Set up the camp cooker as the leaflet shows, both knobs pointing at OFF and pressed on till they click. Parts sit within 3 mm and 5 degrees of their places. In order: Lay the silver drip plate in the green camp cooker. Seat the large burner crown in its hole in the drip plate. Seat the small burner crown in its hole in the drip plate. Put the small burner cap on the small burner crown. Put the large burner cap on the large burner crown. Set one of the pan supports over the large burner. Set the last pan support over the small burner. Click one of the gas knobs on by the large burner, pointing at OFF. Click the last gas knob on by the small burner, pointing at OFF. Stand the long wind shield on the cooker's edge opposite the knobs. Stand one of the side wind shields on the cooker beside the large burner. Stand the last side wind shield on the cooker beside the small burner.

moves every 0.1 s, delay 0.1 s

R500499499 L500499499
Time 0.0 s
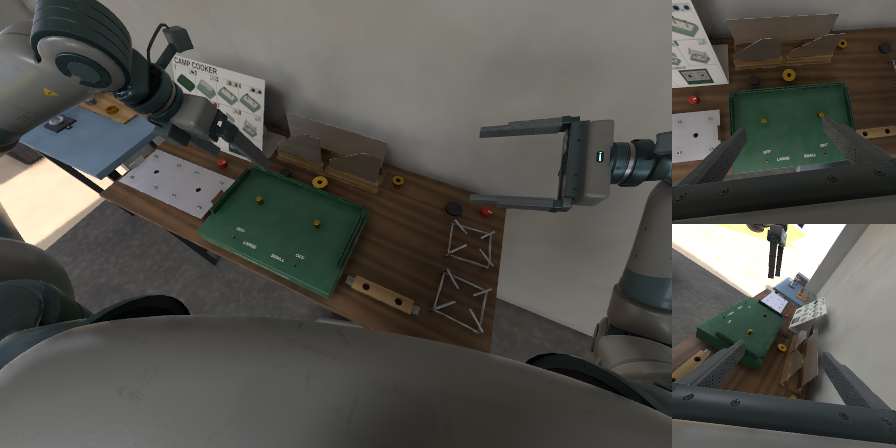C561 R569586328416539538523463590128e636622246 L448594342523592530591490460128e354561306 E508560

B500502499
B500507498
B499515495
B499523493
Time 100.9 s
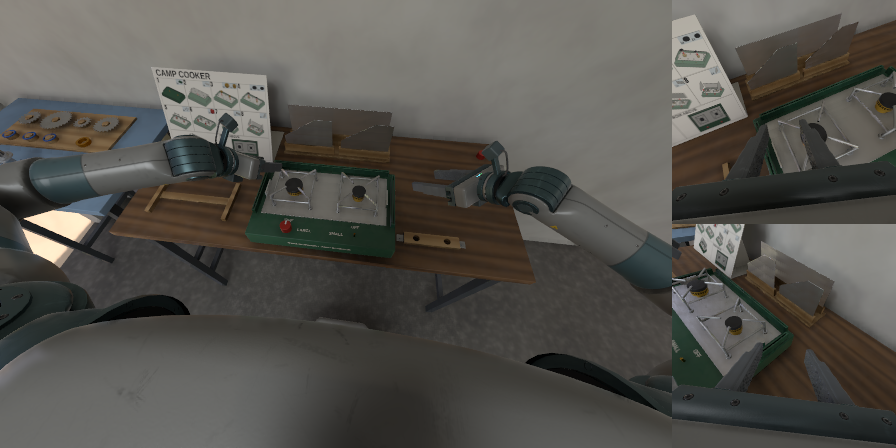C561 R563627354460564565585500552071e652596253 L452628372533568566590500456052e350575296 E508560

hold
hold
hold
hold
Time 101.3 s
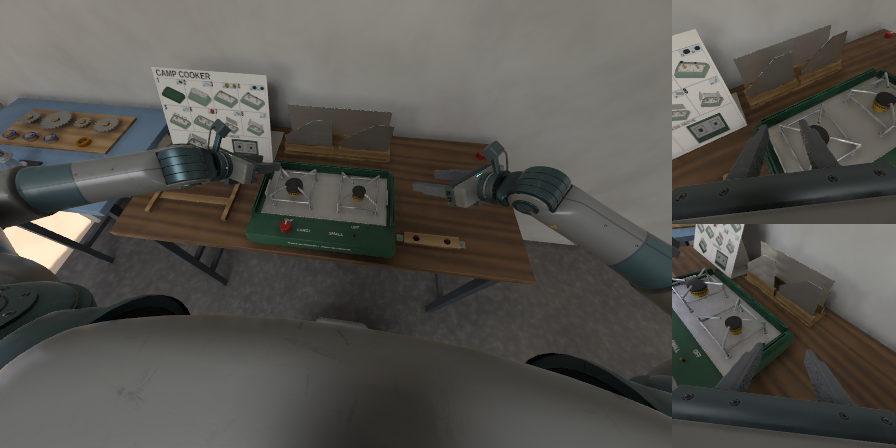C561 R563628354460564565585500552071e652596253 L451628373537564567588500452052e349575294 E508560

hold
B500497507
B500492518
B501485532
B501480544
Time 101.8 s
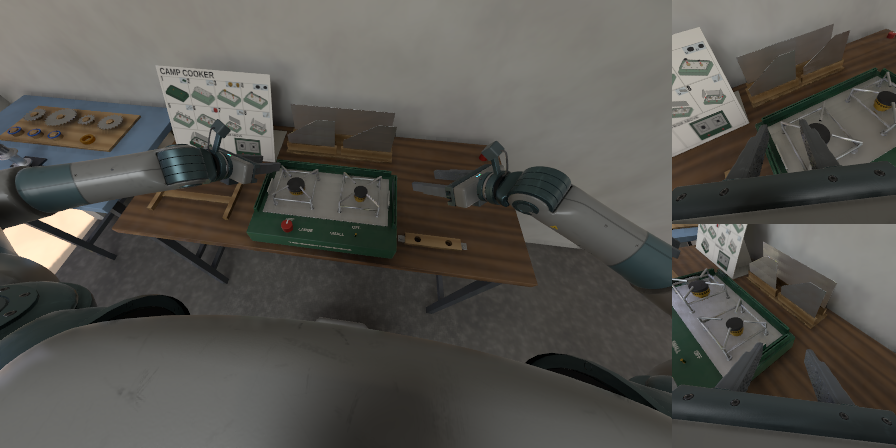C561 R564627354460564565585500552071e653596255 L452628373537564567588500452052e350575292 E508560

B501475555
B502472563
B503469570
B503467575
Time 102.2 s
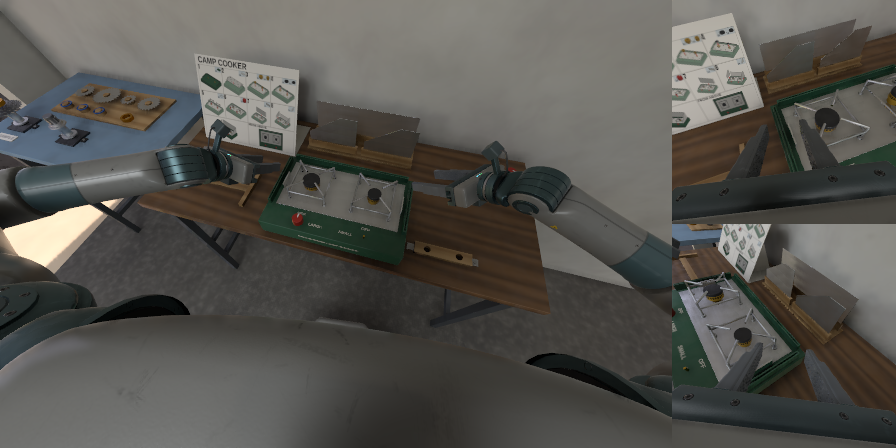C561 R563627354460564566585500552071e653596257 L451628373537564567588500452052e349575290 E508560

B502466577
B503466576
B503468573
B502470568
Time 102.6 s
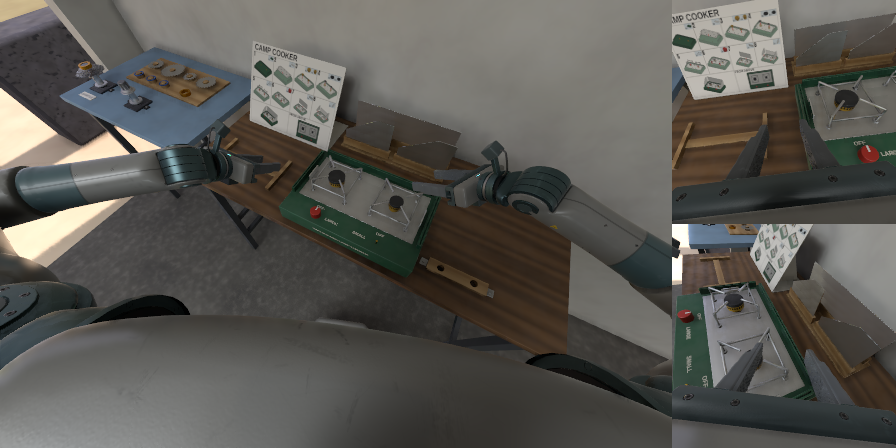C561 R563627354460564565585500552071e653596257 L451628373537564567588500452052e349575290 E508560

B501474560
B501478550
B501483539
B501488527
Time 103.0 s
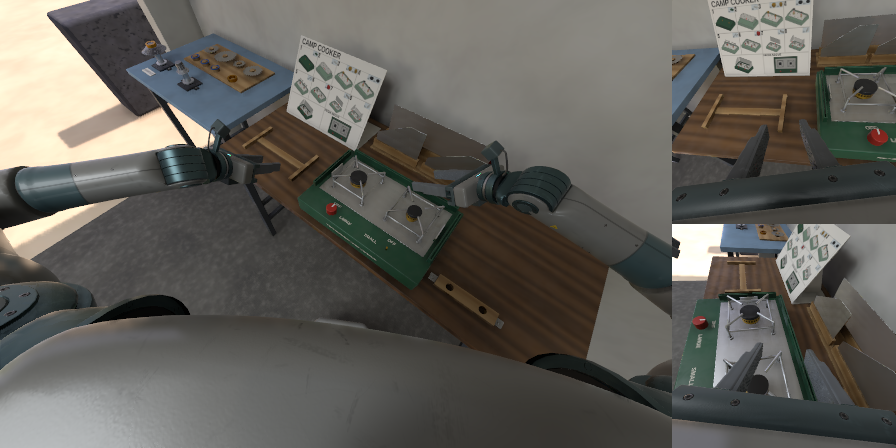C561 R563628354460564565585500552071e652596253 L451628373537564567588500452052e349575294 E508560

B501494513
hold
hold
L499499499
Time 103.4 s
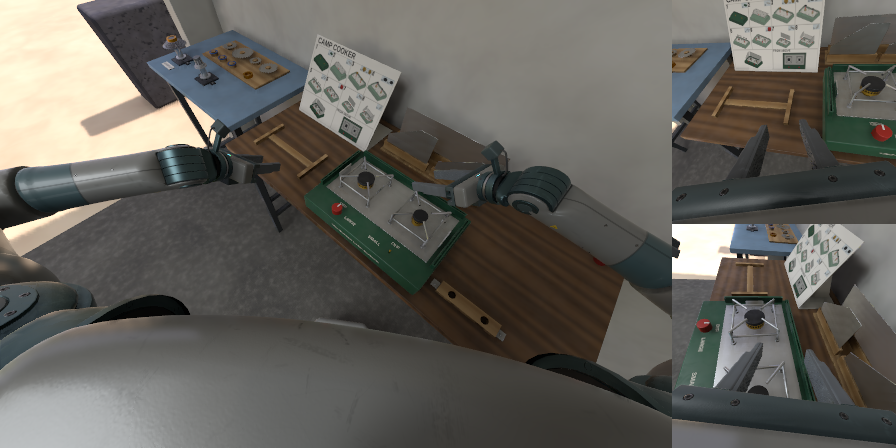C561 R563628354460564565585500552071e652596253 L451628373536564567588500452052e349575294 E508560

hold
hold
hold
E488494
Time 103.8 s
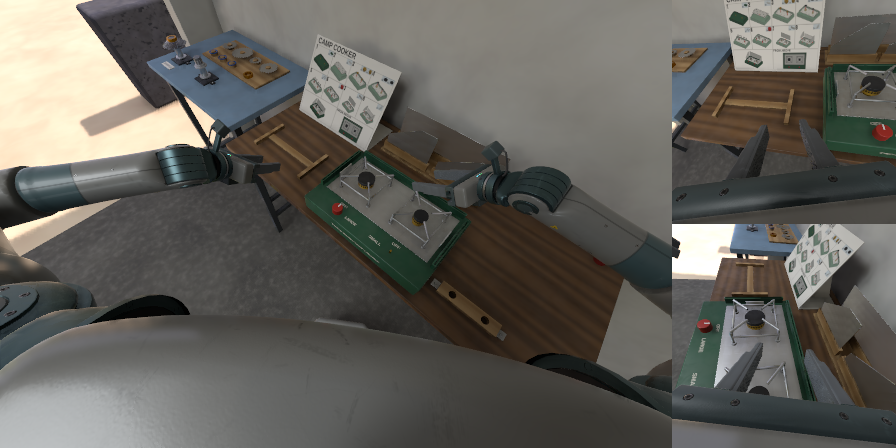C561 R563628354460564565585500552071e652596253 L451628373537564567588500452052e349575294 E508560

E462481
E428464
E399449
E384441
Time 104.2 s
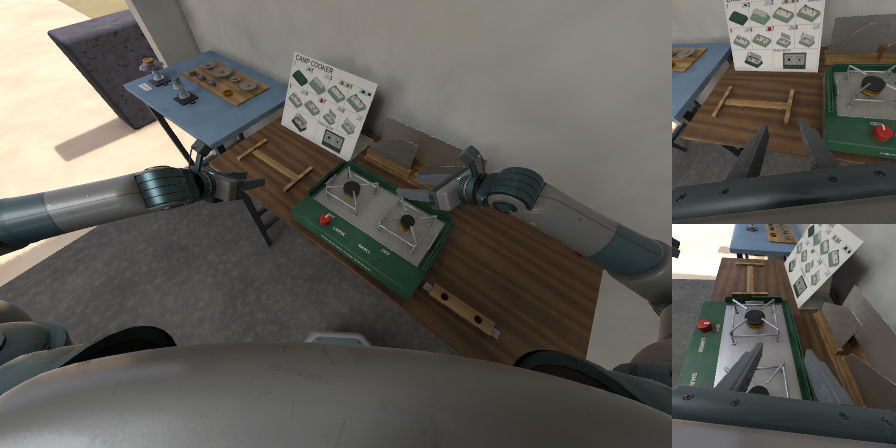C556 R540629362449564557575500566071e646598279 L427630361524564573595500469052e340577265 E497555

E388443
E411454
E445472
hold
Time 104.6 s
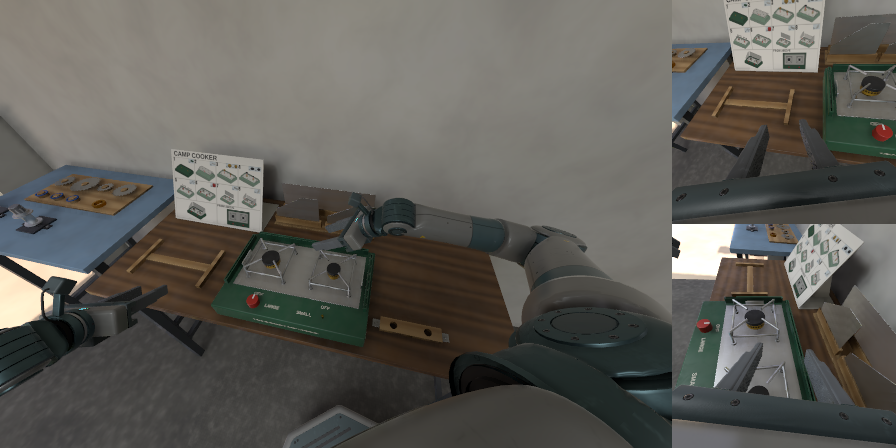C542 R475635364429564528536500593071e607603338 L375635311488564576599500515052e341582186 E470541

hold
hold
hold
hold
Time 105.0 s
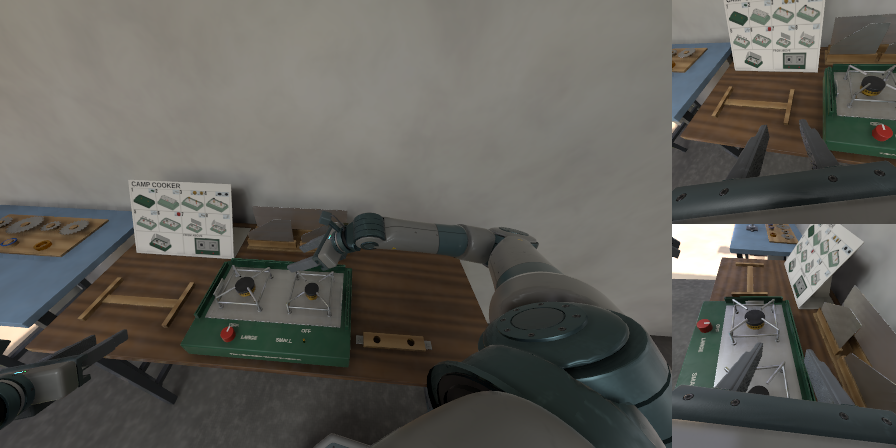C541 R470635363428564525533500594071e603604341 L372635307486564575598500519052e343583181 E468540

hold
R508501502500500499500
R518503507499501497497
R533506514498502495500
R546509519497503492500
R558512524496503491500
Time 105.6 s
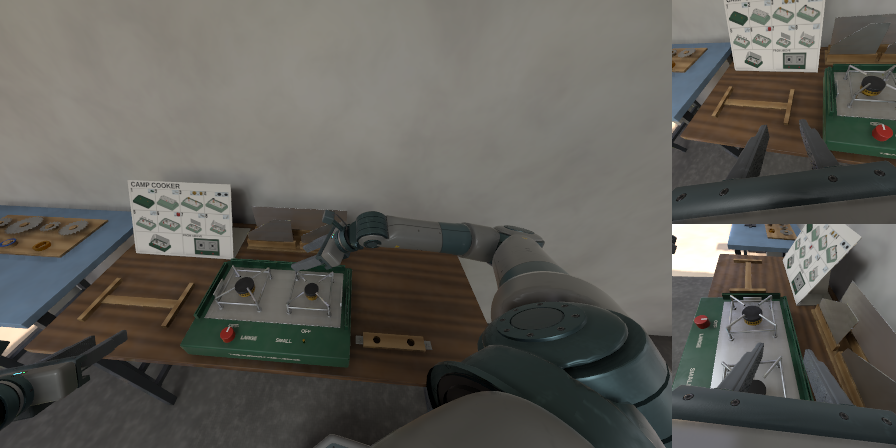C541 R476636366430567525534500594068e609599340 L372635307486564575598500519052e343583181 E468540

R565513527495503489500
R568513528495504489500
R569513529495504489496
R569513529496504489500
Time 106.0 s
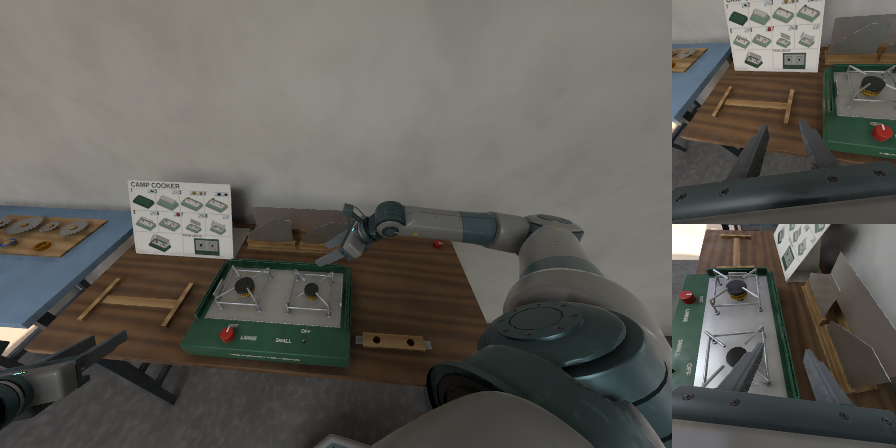C541 R496641374439575524538501593067e620586335 L372635307486564575598500519052e343583181 E468540

R569514529496504488500
R569514529495504488500
R569514528495504488500
R570513528495504488500
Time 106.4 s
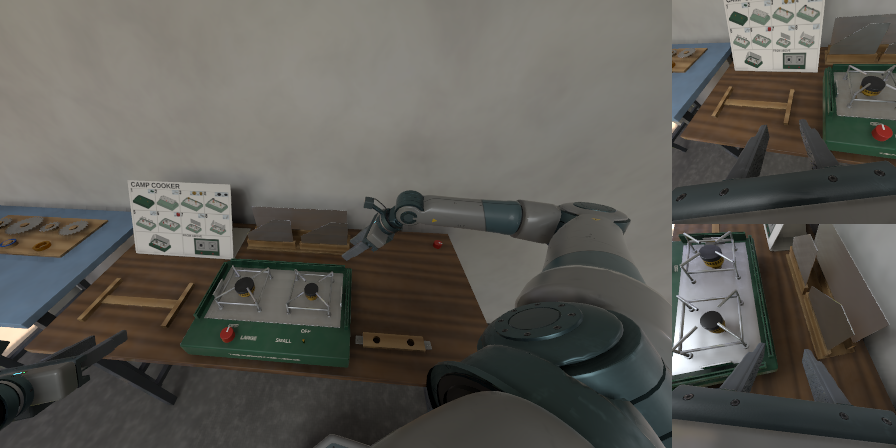C541 R517645383449583522542501591064e628576331 L372635307486564575598500519052e342583181 E468540

R570513528495504488497
R570513528495504489500
R569513528495503489500
R569512528495504489500
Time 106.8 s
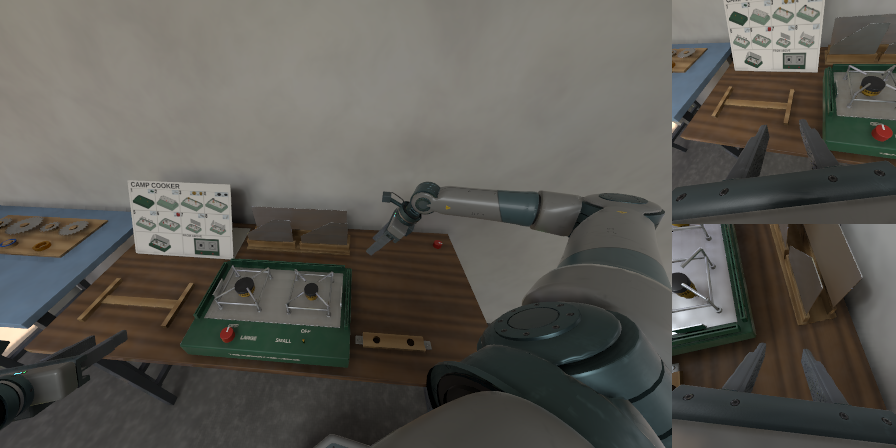C541 R539650392461590519545501589061e631570328 L372635307486564575598500519052e342583181 E468540

R569512528494504489500
R569512528494504489500
R569512527494504489497
R569512527494504488500
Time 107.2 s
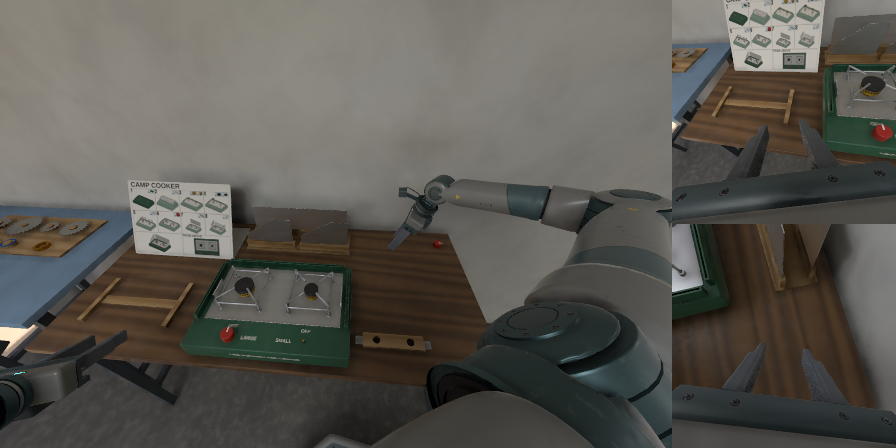C541 R560654401472595514549501587061e632569327 L372635307486564575598500519052e342583181 E468540

R569512527494504488500
R569512527494504488500e489510511
R569513526494504489500e487513512
R569512527494504489500e483515515
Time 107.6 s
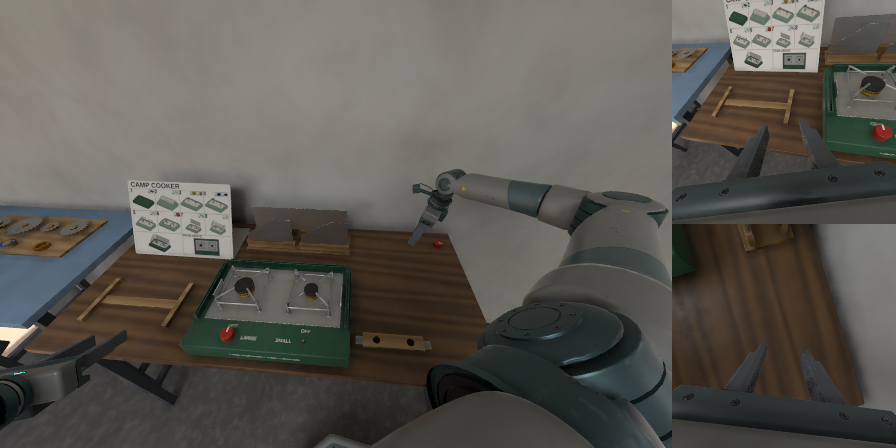C541 R581658409484598508552502585058e629572330 L372635307486564575598500519052e342583181 E468540

R569513527495504489500
R565516525495503489500
R559520522495503489500
R542525515
